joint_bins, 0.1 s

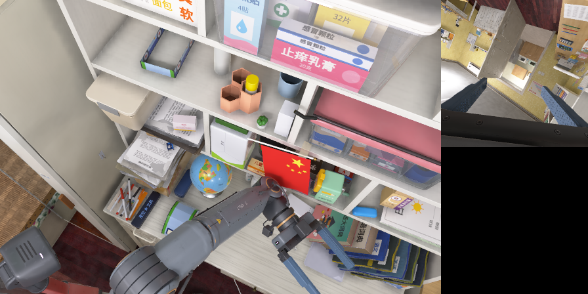R joints -40 28 97 -83 93 -72, 627 158 1329, 55 -83 -8, 78 54 -31, 128. Torso joints 730. Camera 328 41 2314, 4 46 -89, 100 -7 1

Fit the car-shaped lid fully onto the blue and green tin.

127 126 129 136 126 132 255 128
